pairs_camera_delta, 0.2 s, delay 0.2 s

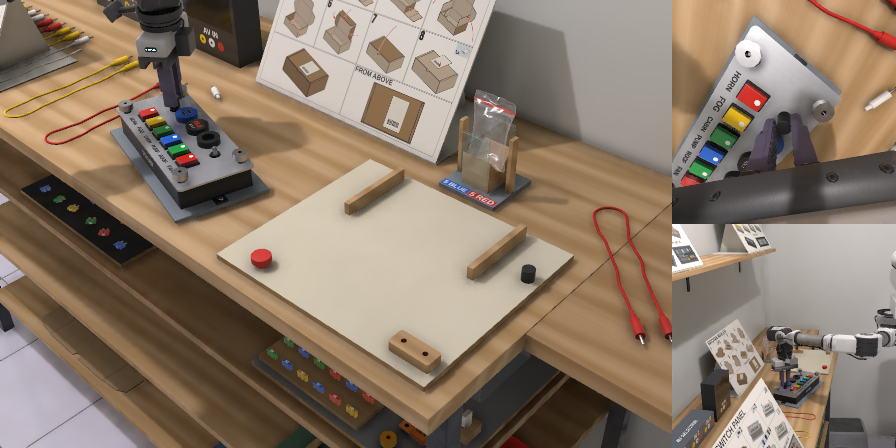R -262 -206 1397, 3 80 60, 17 -60 79, 16. Base. Camera 736, -4 -80 -60

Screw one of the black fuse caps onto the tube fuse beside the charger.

position x=+1 y=+2 z=+2 rotation rx=+1.6 ry=+46.8 rz=+34.9 grip=-16 | base forward=+0 left=+0 turn_left=+0.0
